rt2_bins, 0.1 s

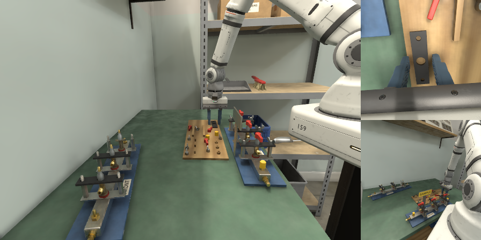R 276 -423 22, 0 0 -100, 95 -32 0, 36. Base. Camera 643 373 320, -23 -92 -31, -97 25 -3

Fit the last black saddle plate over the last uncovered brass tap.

0 128 128 127 128 128 127 171 128 128 128
